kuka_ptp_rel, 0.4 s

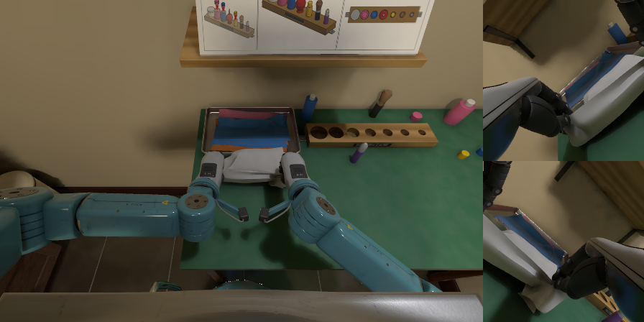R joints 8 24 -46 119 -33 -65 60, 442 -117 828, 41 -1 -91, 91 -2 41, 0, tips 14 43 123, 22 49 125, 5 52 124. L joints 49 28 -93 114 -20 -86 94, 445 62 828, 40 -1 -91, -91 1 -40, 0, tips 14 -49 120, 22 -56 126, 4 -57 125. Torso joints 319. Base. Head 0 57. Camera 134 0 1361, 54 0 -84, 0 -100 0

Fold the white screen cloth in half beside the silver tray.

R: PTP_REL {A1 -3.75, A2 0.55, A3 -0.82, A4 0.32, A5 -3.03, A6 0.91, A7 2.06}
L: PTP_REL {A1 -1.90, A2 -0.02, A3 -2.55, A4 0.39, A5 -2.09, A6 -1.30, A7 2.03}
